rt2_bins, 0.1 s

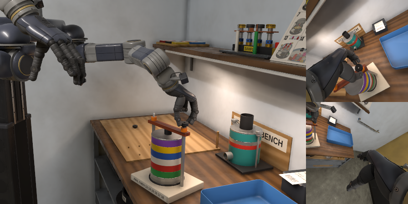R 340 -431 474, 0 0 -100, 100 0 0, 96, tips 15 -12 123, 21 106 124, 4 106 125, -13 107 122, -28 104 102. L 603 -53 275, 0 0 -100, -69 -72 0, 31, tips 15 -24 124, 24 -70 125, 7 -70 125, -10 -40 66, -22 -39 59. Base. Camera 683 -1071 589, -18 95 -24, 98 19 2

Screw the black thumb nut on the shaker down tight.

0 128 128 128 128 128 128 0 128 128 128 128 128 128 128 128 128 128 128 128 128 128 128 128 128 128 128 128 149 172 128 128 128 128 128 128 128 128 128 128 128 128 128 128 128 128 128 128
